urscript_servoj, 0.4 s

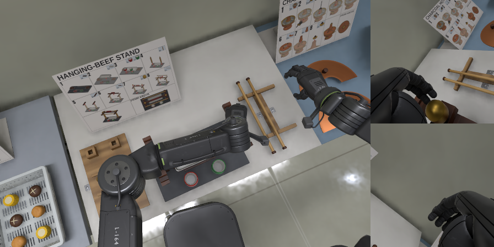R joints 117 86 -121 123 47 -41 53, 521 -340 373, 34 3 -94, 94 8 34, 48, tips 7 9 104, 18 70 105, 3 70 105, -10 69 102, -23 71 91. L joints 76 -1 -90 88 44 -69 75, 480 -187 267, -6 -13 -99, -92 39 1, 47, tips 10 -10 104, 18 -69 106, 3 -69 106, -8 -34 55, -18 -33 50. Torso joints 843. Base. Camera 295 45 1047, 27 -7 -96, -25 -97 0
servoj([2.0451, 1.4960, -2.1162, 2.1465, 0.8284, -0.7171, 0.9247]) # right
rq_move(102) # right
set_thumb([0.007, 0.009, 0.104]) # right
set_index([0.018, 0.070, 0.105]) # right
set_middle([0.003, 0.070, 0.105]) # right
set_ring([-0.010, 0.069, 0.102]) # right
set_little([-0.023, 0.071, 0.091]) # right
servoj([1.3350, -0.0119, -1.5736, 1.5347, 0.7707, -1.2059, 1.3017]) # left
rq_move(107) # left
set_thumb([0.010, -0.010, 0.104]) # left
set_index([0.018, -0.069, 0.106]) # left
set_middle([0.003, -0.069, 0.106]) # left
set_ring([-0.008, -0.034, 0.055]) # left
set_little([-0.018, -0.033, 0.050]) # left
set_torso([0.843])
set_base([0.000, 0.000, 0.0000])

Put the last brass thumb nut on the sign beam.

servoj([2.0461, 1.4950, -2.1155, 2.1477, 0.8286, -0.7195, 0.9254]) # right
set_index([0.018, 0.071, 0.105]) # right
set_middle([0.003, 0.071, 0.104]) # right
set_ring([-0.010, 0.070, 0.102]) # right
servoj([1.4737, 0.0710, -1.5652, 1.6436, 0.9152, -1.2200, 1.2792]) # left
rq_move(109) # left
set_index([0.018, -0.070, 0.106]) # left
set_middle([0.003, -0.069, 0.105]) # left
set_ring([-0.009, -0.034, 0.055]) # left
set_little([-0.017, -0.033, 0.050]) # left
set_base([0.000, 0.000, -0.0002])
